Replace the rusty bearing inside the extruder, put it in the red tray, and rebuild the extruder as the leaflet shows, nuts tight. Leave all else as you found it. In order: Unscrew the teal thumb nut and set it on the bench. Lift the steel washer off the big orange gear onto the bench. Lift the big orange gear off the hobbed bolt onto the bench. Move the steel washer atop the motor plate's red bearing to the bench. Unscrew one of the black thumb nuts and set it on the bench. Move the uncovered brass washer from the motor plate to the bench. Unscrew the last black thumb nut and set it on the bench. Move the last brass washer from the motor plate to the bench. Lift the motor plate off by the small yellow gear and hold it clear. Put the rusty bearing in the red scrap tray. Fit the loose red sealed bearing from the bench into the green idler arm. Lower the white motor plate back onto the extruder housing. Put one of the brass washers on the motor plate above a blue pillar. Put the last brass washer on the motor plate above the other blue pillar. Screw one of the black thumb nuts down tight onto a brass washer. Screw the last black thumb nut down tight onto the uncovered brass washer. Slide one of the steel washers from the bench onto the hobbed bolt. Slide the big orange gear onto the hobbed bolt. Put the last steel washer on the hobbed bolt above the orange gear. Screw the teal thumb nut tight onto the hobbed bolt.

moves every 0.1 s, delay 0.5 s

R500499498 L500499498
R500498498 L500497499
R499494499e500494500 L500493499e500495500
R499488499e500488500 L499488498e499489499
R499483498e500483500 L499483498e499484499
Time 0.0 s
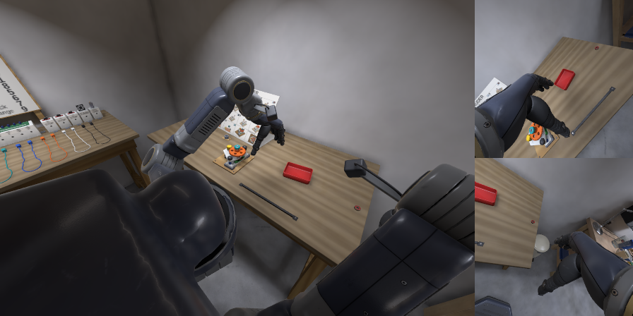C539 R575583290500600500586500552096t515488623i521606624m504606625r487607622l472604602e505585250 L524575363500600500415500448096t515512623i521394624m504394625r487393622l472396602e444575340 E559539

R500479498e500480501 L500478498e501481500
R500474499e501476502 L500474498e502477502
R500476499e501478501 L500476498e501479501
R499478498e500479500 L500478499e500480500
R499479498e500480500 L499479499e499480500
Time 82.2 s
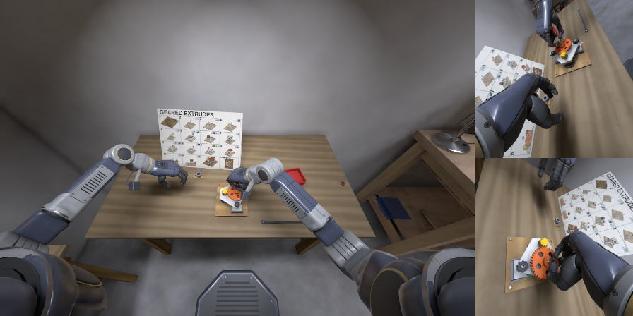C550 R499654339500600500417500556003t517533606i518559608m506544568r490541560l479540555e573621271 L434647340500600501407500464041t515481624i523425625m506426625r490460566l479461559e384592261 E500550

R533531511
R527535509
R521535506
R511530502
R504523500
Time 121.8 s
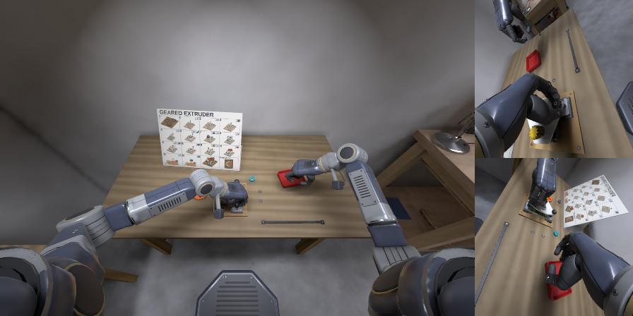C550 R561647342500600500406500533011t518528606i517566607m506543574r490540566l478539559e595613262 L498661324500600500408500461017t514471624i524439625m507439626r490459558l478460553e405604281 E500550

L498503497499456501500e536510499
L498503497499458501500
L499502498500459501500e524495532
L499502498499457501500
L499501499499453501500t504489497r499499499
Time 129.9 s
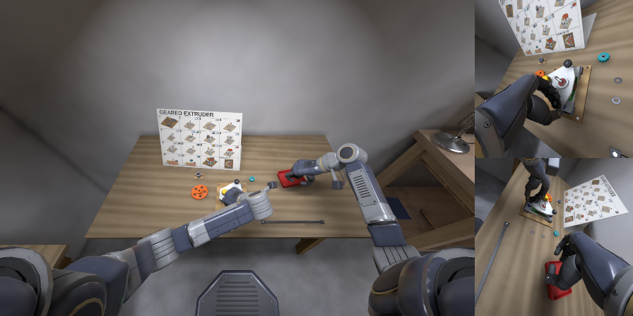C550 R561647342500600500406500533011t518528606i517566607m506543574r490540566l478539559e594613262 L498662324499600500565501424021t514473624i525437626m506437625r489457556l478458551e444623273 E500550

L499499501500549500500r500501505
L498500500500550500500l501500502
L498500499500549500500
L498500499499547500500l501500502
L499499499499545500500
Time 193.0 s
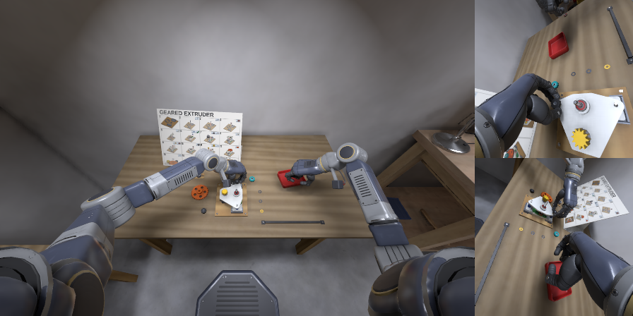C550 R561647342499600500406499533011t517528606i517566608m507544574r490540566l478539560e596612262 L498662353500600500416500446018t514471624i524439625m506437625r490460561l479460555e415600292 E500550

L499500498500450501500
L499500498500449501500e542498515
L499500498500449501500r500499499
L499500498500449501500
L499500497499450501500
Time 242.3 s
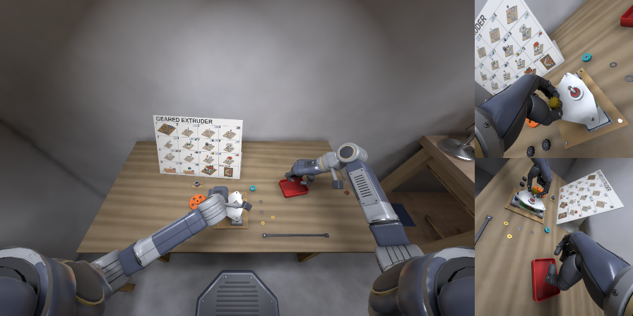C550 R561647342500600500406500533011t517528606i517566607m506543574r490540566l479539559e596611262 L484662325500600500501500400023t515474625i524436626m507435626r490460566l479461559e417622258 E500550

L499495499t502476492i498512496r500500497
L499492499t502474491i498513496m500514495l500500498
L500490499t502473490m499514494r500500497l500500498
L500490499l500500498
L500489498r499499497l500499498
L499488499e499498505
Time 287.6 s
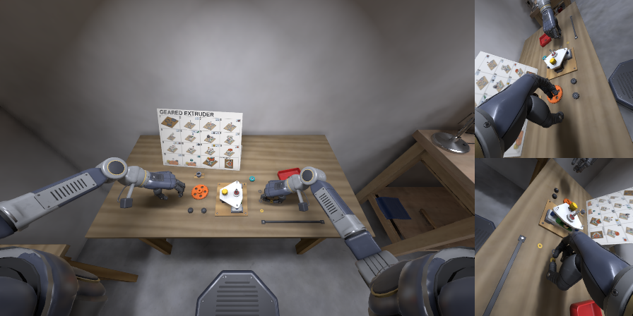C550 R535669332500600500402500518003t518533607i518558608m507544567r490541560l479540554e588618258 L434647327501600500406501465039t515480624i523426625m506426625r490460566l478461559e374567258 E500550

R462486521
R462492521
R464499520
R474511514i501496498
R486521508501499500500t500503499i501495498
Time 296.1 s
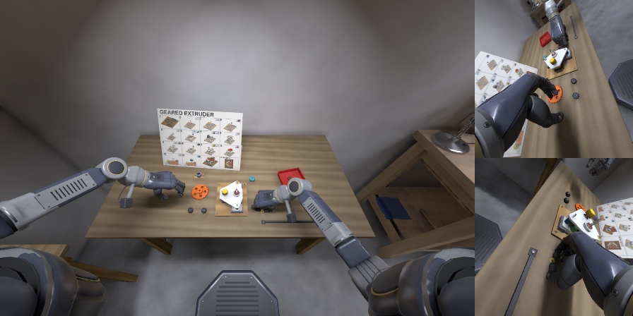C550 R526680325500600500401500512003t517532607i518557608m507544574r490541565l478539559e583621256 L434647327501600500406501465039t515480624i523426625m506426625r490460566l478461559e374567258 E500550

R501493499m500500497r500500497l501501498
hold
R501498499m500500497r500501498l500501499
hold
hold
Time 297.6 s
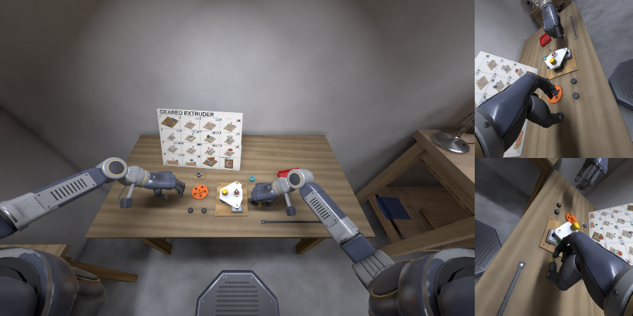C550 R520663325500600500401500513003t518533607i519558608m507544565r490542558l478541552e586619258 L434647327501600500406501465039t515480624i523426625m506426625r490460566l478461559e374567258 E500550

R490521500501501501500
R498518499
R501510499
R501503499
hold
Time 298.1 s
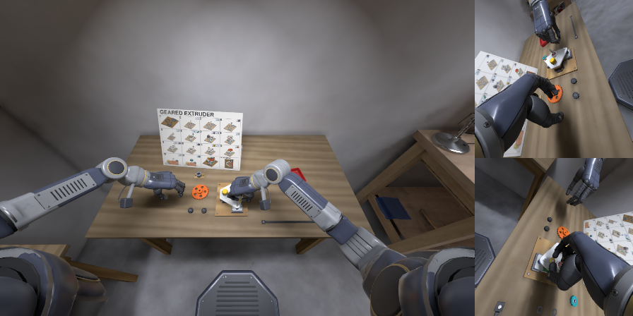C550 R500655325500600499401501516003t517533607i519558608m507545565r489542557l478542552e582617272 L434647327501600500406501465039t515480624i523426625m506426625r490460566l478461559e374567257 E500550

hold
R501502498
R501504498
R501505499
R501504499
R500504499
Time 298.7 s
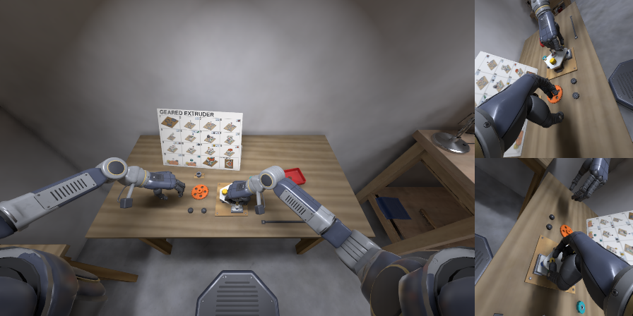C550 R498662325500600500401500516003t517533607i519558608m507545565r489542557l478542552e579619270 L434647327501600500406501465039t515480624i523426625m506426625r490460566l478461559e374567257 E500550

R501503499
R501502499
hold
hold
hold
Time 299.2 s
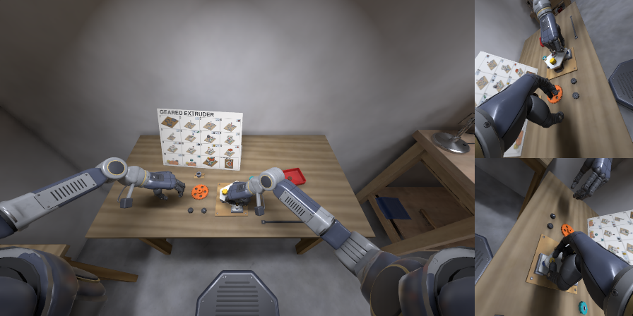C550 R498664325500600500401500516003t517533607i519558608m507545565r489542557l478542552e578619269 L434647327501600500406501465039t515480624i523426625m506426625r490460566l478461559e374567257 E500550

R501501499
R501503499
R501504499
R501503499
hold
hold
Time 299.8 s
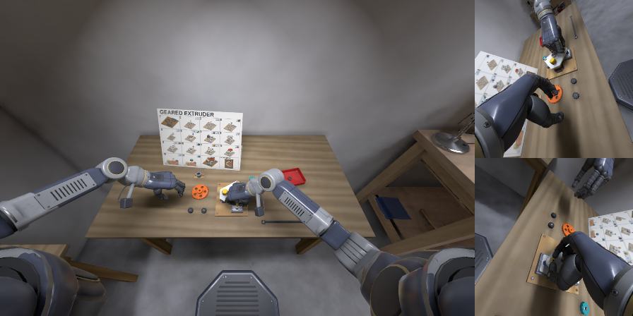C550 R498665325500600500401500516003t517533607i519558608m507545565r489542557l478542552e578620269 L434647327501600500406501465039t515480624i523426625m506426625r490460566l478461559e374567257 E500550

hold
Le501508498
Le502520491
Le505531487
Le508535487
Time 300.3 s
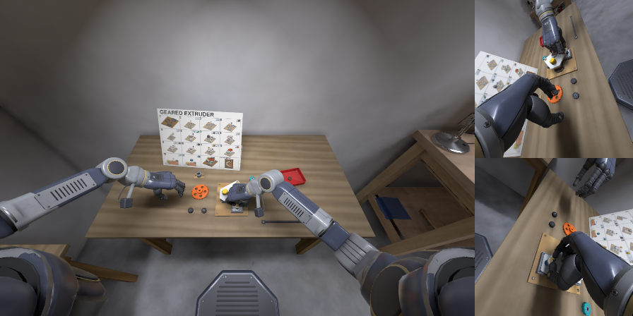C550 R498667325500600500401500516003t517533607i519558608m507545565r489542557l478542552e578620269 L434647327501600500406501465039t515480624i523426625m506426625r490460566l478461559e374567258 E500550

Le510535488
Le513535490
Le515534491
Le517532493
hold
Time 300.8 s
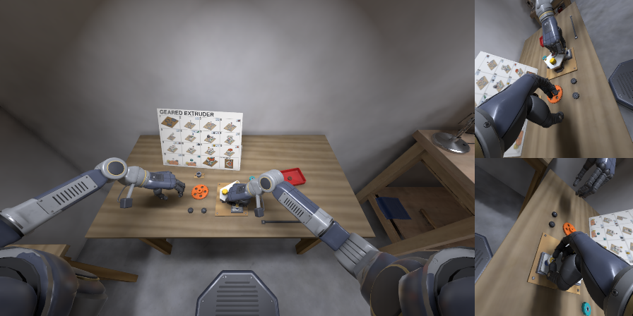C550 R498667325500600500401500516003t517533607i519558608m507545565r489542557l478542552e578620269 L434647327501600500406501465039t515480624i523426625m506426625r490460566l478461559e375575254 E500550

hold
Rt501503498 Lt500499500i500501500
Rt500502499i500498499 Lt500496500i500502500m500501500
Rt500499500i500501500 Lt501489498i500506499m500505499r500500498l501499498
Rt500498500i500502500 Lt500495499i500502500m500502500r499500500l501500500
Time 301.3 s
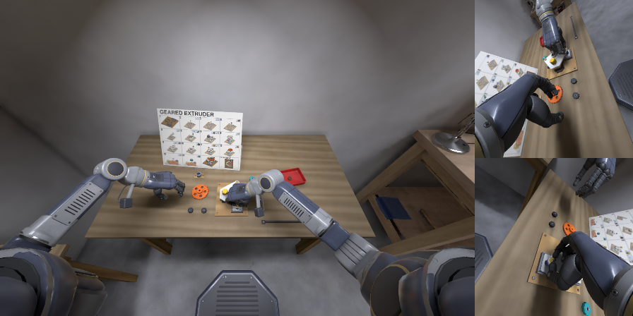C550 R498667325500600500401500516003t517533607i519558608m507545565r489542557l478542552e578620269 L434647327501600500406501465039t515480624i523426625m506426625r490460566l478461559e383594248 E500550

Rt500497500i500503500 Lt500503500i500499500r500500501l500500501
Rt500496500i500504500 Lm500498501
Ri499506500m500499503r500500502l500499502
Rm500499505r500499504
Rm499499507l501497505
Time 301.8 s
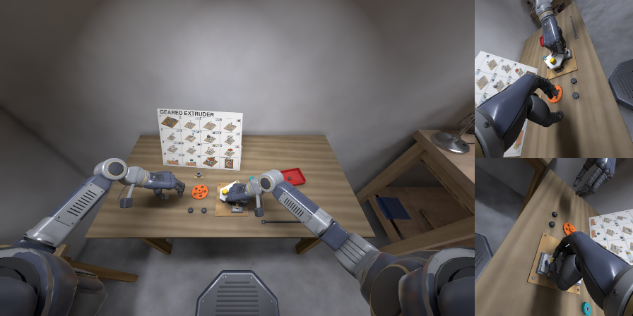C550 R498667325500600500401500516003t517533607i518558608m507545565r489542557l478542552e578620269 L434647327501600500406501465033t515476624i523429625m506428625r490460565l479461559e383595248 E500550

Rm499500506l501499504
Rt500501500r500500502l501499505
Rm500500502r500500502l501500505
R500499499r500500502l500500506
R500495499r500500502
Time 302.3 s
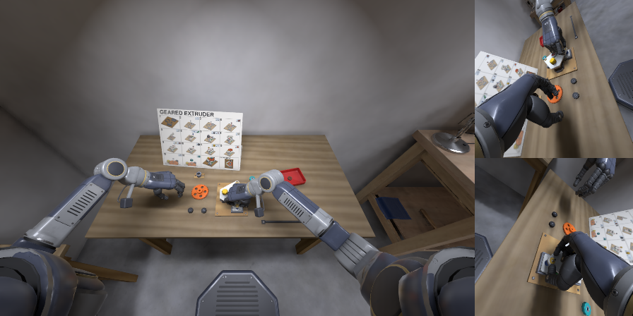C550 R498667325500600500401500516011t517528607i518565608m507544567r490542559l478541553e578620269 L434647327501600500406501465036t515478624i523428625m506427625r490460566l478461560e383595248 E500550

R501489499i500499500l500500501
R502480499r500499501l500500499
R502469499r500499501e507492512
R510469501500501500500l501500498 L505502498
R523479505500502500500l501500498 L512507497
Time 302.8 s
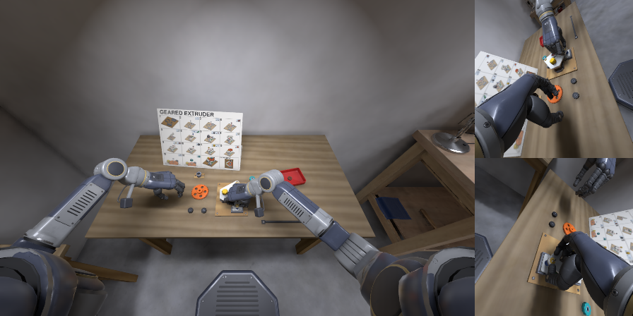C550 R498667325500600500401500516010t517529607i518566608m506543574r490541564l479539561e578620269 L434647327501600500406501465036t515479624i523428625m506427625r490460566l478461560e383595248 E500550

R536489508500503500500 L524514496
R545496510500503500500l500500499 L535521496
R549499512499503500500 L542525495
R549498512499504500500e516494490 L544527494
R549496512500504500500 L538524495500498500500
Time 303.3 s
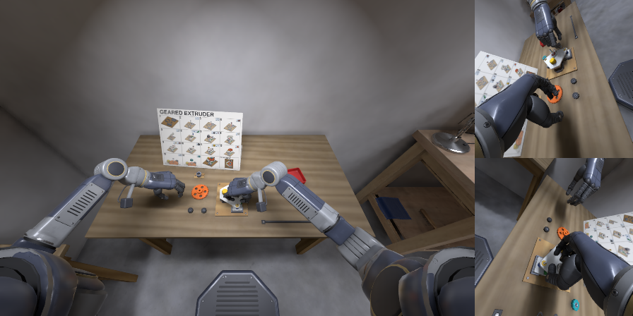C550 R500655326500600500401500517010t517529607i518565608m506543574r490540566l478539562e581617272 L434648327501600500406501465036t515479624i523428625m506427625r490460566l478461560e384595248 E500550

R549495511500503499500 L528518496500494500500
R548494511500503499500 L516510497501486500500
R547493511500504500500 L506504498501477500500
R546493511500504500500 L501501498500471500500
R544494510500504500500e515488502 L500500499500469500500
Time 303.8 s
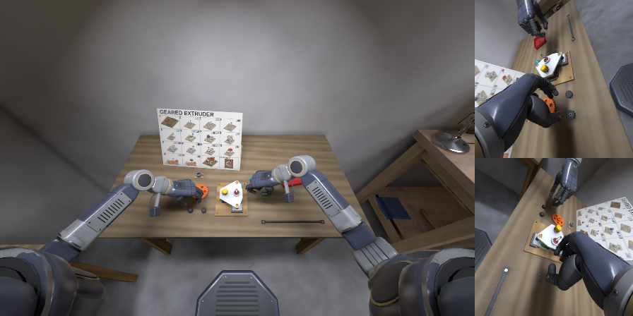C550 R523652332499600500403499523010t517529607i518565608m506543574r490540566l479539560e588616265 L453660325501600500406501465036t515479624i523428625m506427625r490460566l478461560e390603251 E500550

R536495508 L500500500500474500500
R525496506500502499500 L500502500500483501500
R513498503 L499503500500491501500
R504499501
hold
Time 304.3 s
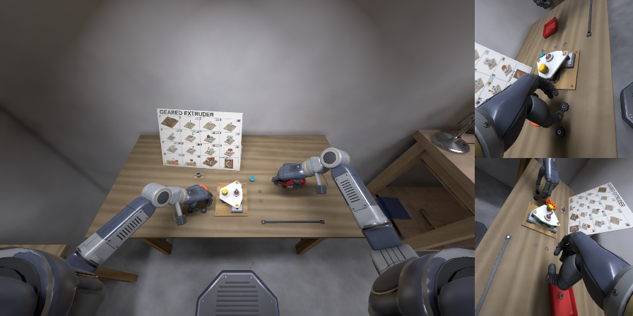C550 R549649339499600500405499530010t517529607i518565608m506543574r490540566l479539560e595612262 L461666324500600500423500437036t515479624i523428625m506427625r490460566l478461560e397611244 E500550

hold
hold
hold
hold
R499500499 L499499498
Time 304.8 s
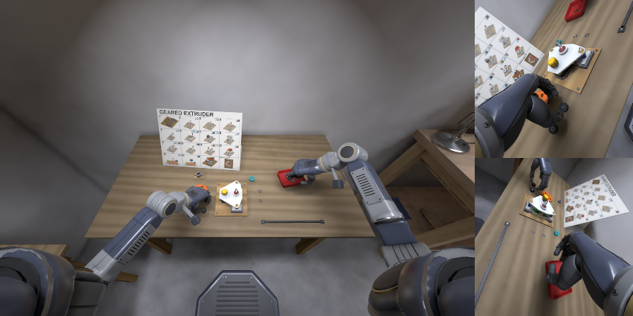C550 R561647342500600500406500533010t517529607i518565608m506543574r490540566l479539560e599609262 L461666324500600500444500417036t515479624i523428625m506427625r490460566l478461560e404617237 E500550

hold
R499499498
hold
L500500499
L500502499
L500508499500503500500
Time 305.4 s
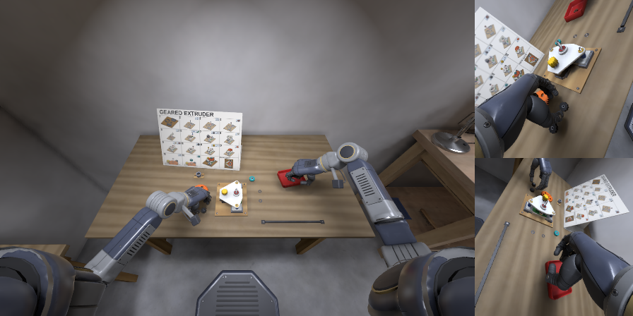C550 R561647342500600500406500533010t517529607i518565608m506543574r490540566l479539560e599609262 L461666324500600500444500417036t515479624i523428625m506427625r490460566l478461560e404617237 E500550

L499513498500505500500
L499515498500504500500
L500515498
L500512499
L500508499
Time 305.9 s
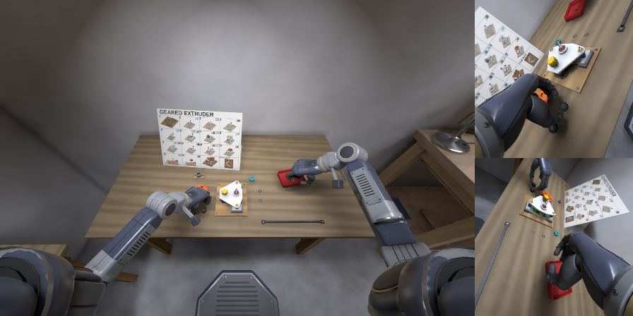C550 R561647342500600500406500533010t517529607i518565608m506543574r490540566l479539560e599609262 L461667324500600500443500418036t515479624i523428625m506427625r490460566l478461560e404617237 E500550

L500504499
hold
hold
Lt500495500i500504500m500505500
hold
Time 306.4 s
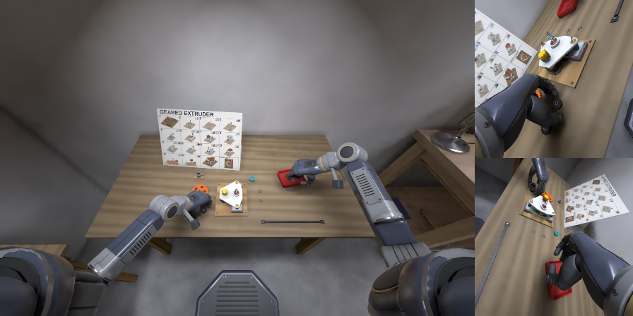C550 R561647342500600500406500533010t517529607i518565608m506543574r490540566l479539560e599609262 L461675324500600500439500420036t515479624i523428625m506427625r490460566l478461560e403616238 E500550

Lt500495500i500505500m500505500
Lt500496500i500505500m500505500
Li500505500m500505500
Lt500497500i500505500m500505500
Lt500496500i500505500m500505500
Lt500501500i500503500m500505500
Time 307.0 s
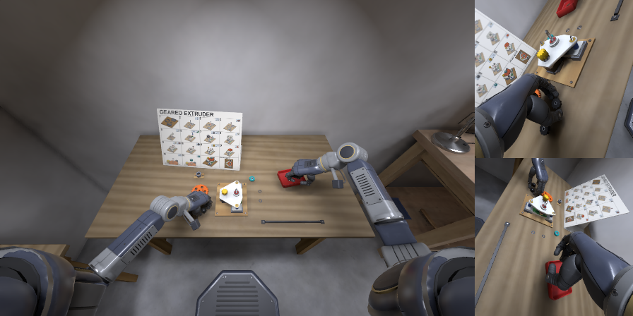C550 R561647342500600500406500533010t517529607i518565608m506543574r490540566l479539560e599609262 L461675324500600500439500420028t515475624i523431625m506432625r490460566l478461560e403616238 E500550

Lt500497499i500501499m500501499
Lt501492498i500502499m500502498r500500498l500500498
Lt501486497i499504499m500503498r500500497l501500497
Lt501488497i499505499m500505498
L500499499t501489497i499506498m499506498r500500497l501499497
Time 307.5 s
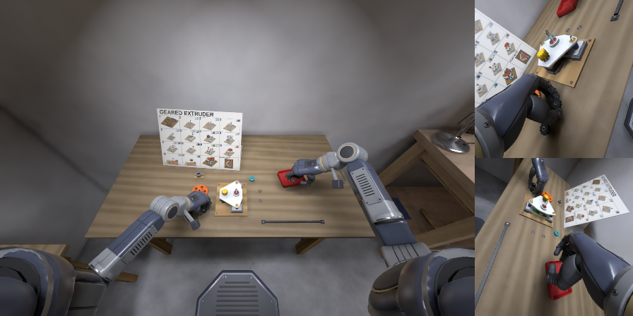C550 R561647342500600500406500533010t517529607i518565608m506543574r490540566l479539560e599609262 L461675324500600500439500420019t515472625i524438626m506438626r490460566l478461560e403616238 E500550

L500496499r500500497
L500491499r500500497l500500498
L500486499m500505498r500500497l500500498
L502480499
L509471500r500499497l500499498
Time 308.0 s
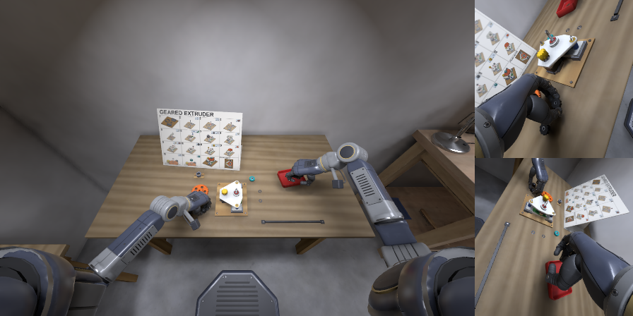C550 R561647342500600500406500533010t517529607i518565608m506543574r490540566l479539560e599609262 L461675324500600500439500420018t515470624i524438626m507438625r490460563l479461557e403616238 E500550

L518465500500499500500
L528465500e519512514
L536467500500499500500r499499499l500499499
L541472500500498500500
L544479500500498500500
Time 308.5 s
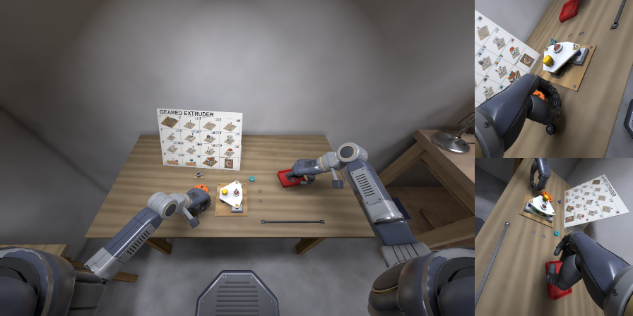C550 R561647342500600500406500533010t517529607i518565608m506543574r490540566l479539560e599609262 L462668324500600500440500420017t515471624i524438625m506439625r491460559l479460554e402616238 E500550

L546489500500498500500r500499499l500499499
L544498499
L533510499500499500500
L521519499
L509520499501500499500e504502496
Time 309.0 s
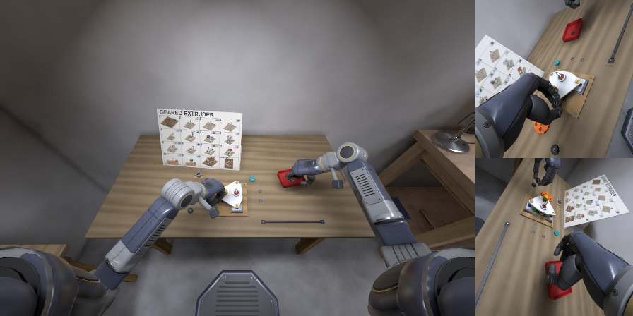C550 R561647342500600500406500533010t517529607i518565608m506543574r490540566l479539560e599609262 L480650324500600500442500419017t515470624i524438625m506439625r490459557l478459552e413622247 E500550

L502516499
L499509499
hold
hold
hold
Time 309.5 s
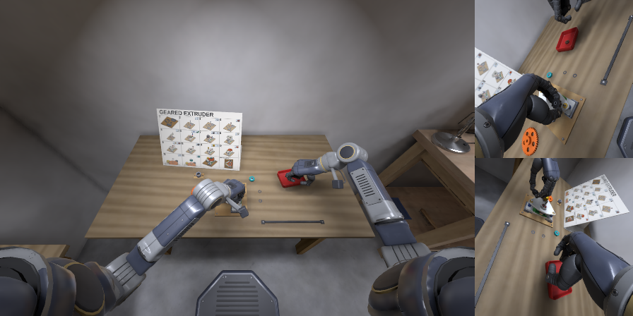C550 R561647342500600500406500533010t517529607i518565608m506543574r490540566l479539560e599609262 L498654325499600499444499417017t515470624i524438625m506439625r490458556l478458551e424625256 E500550

hold
hold
L498499499
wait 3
Le494497507
Le484491517
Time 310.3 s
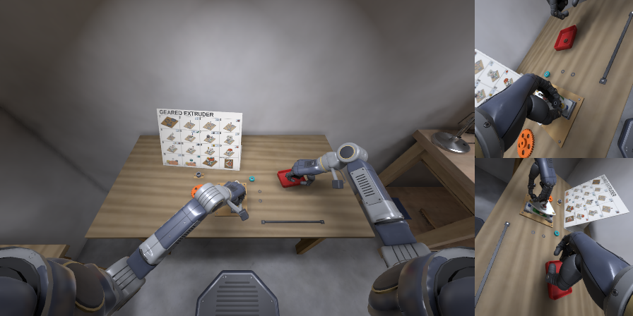C550 R561647342500600500406500533010t517529607i518565608m506543574r490540566l479539560e599609262 L498658325500600500443500418017t515470624i524438625m506439625r490458556l478458551e425626254 E500550

Le480487522
Le480485524
Le481483525
Le484483523
hold
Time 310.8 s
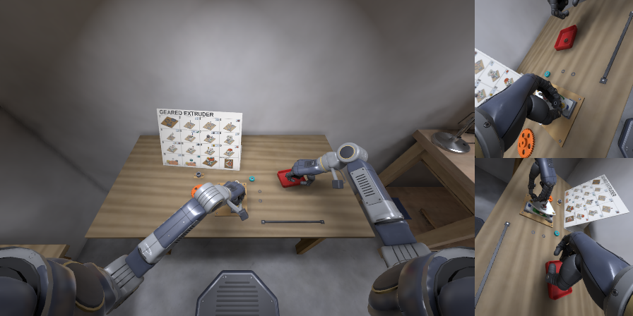C550 R561647342500600500406500533010t517529607i518565608m506543574r490540566l479539560e599609262 L497658325500600500444500417017t515470624i524438625m506439625r490458556l478458551e423625255 E500550

hold
hold
L500502498
L500505498
L499506499e499499501
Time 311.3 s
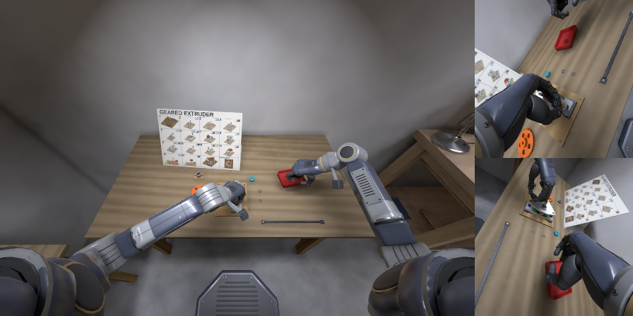C550 R561647342500600500406500533010t517529607i518565608m506543574r490540566l479539560e599609262 L497658325500600500443500418017t515470624i524438625m506439625r490458556l478458551e413617267 E500550

L499505500
L499504499
L500504498
hold
L499500499
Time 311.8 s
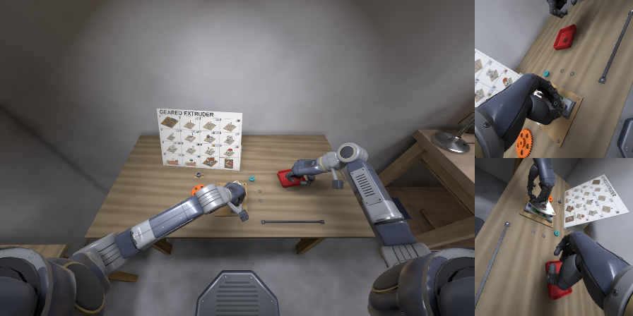C550 R561647342500600500406500533010t517529607i518565608m506543574r490540566l479539560e599609262 L498659324500600500443500418017t515470624i524438625m506439625r490458556l478458551e413617268 E500550

L499500499
hold
hold
L499500499500503500500
L499499499500506500500
L500499500500510500500t500489497r500499500
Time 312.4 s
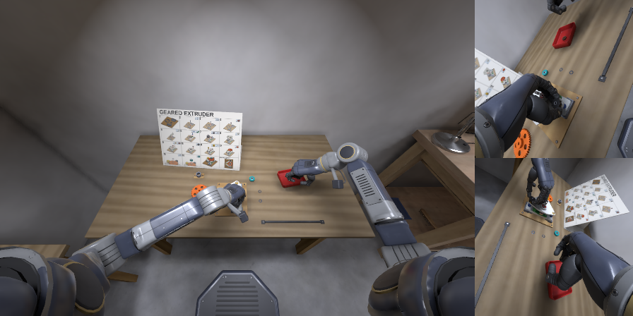C550 R561647342500600500406500533010t517529607i518565608m506543574r490540566l479539560e599609262 L498661325500600500443500418017t515470624i524438625m506439625r490458556l478458551e412617267 E500550

L501499500500516500500
L501499499500527500500
L500499498500536500500
L500499498500539500500
L500499499499539499500
L500499499499539499500
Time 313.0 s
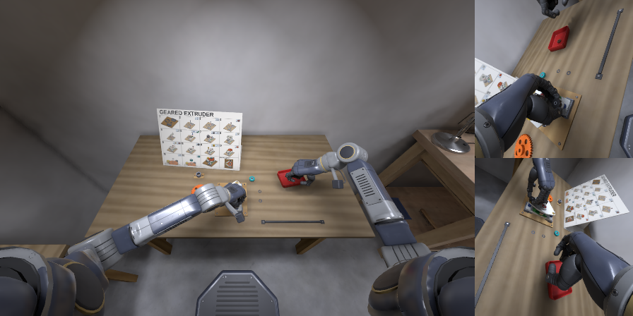C550 R561647342500600500406500533010t517529607i518565608m506543574r490540566l479539560e599609262 L498661325500600500434500425017t516470624i524438625m506439625r490457556l478458551e410615270 E500550

L500498498500541499500
L501498498500543499500
L500499498500545499500
L500499498500546499500
L500499498500547500500e541489526
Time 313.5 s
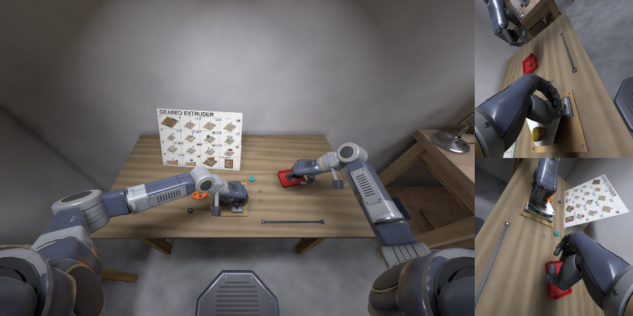C550 R561647342500600500406500533010t517529607i518565608m506543574r490540566l479539560e599609262 L498661325499600500401499484017t515470624i524438625m506439625r490457556l478458551e404596288 E500550

L500500498500547500500
L499500499500547500500e548486521
L498500499500543500500
L499499499500525500500
L499499499500508500500
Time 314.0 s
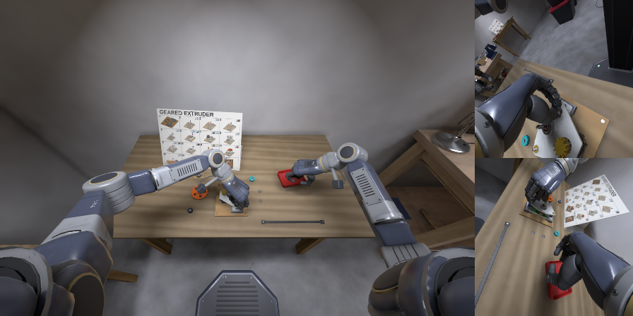C550 R561647342500600500406500533010t517529607i518565608m506543574r490540566l479539560e599609262 L498661324500600500422500562017t515470624i524438625m506439625r490457556l478458551e417592299 E500550

R498499499
L498500499
hold
hold
hold
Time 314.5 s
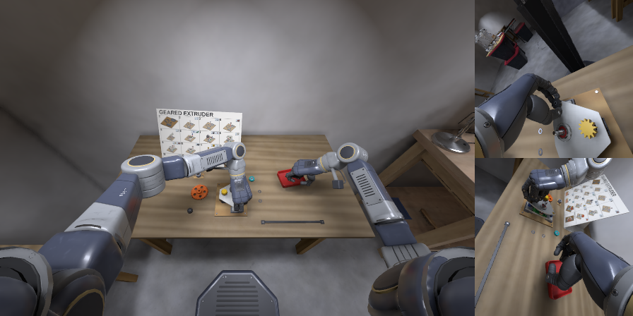C550 R561647342500600500406500533010t517529607i518565608m506543574r490540566l479539560e598609262 L498661324500600499478501597017t515470624i524438625m506439625r490457556l478458551e437586309 E500550

hold
hold
L499500499500499500500t499492498i499504499m500503499
L499500499500498500500t500498500i500501500m500501500
L499500498500496500500t500501500i500499500m500499500
